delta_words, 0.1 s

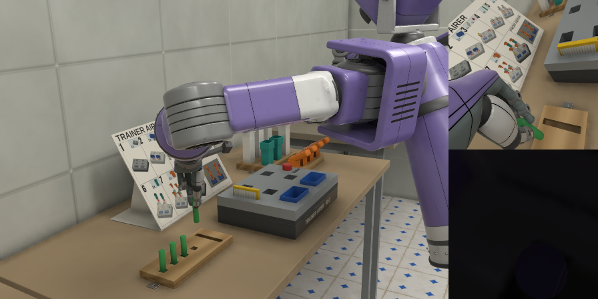R 348 320 1495, 0 100 0, -60 0 -80, 62, tips 15 8 125, 24 85 126, 6 85 126, -10 40 66. L -88 427 1059, 1 100 0, 20 0 -98, 4, tips 15 -37 124, 24 -54 125, 6 -57 125, -10 -40 58. Base. Camera 563, -1 27 96, 100 4 0

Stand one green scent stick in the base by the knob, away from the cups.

R down 1 away 1 open 1t500500500i500500500m500500500r500500499 L right 16 up 15 away 59 cw 4 tipright 2 close 4t502484494i498509496m500508496r500500499 B500500500
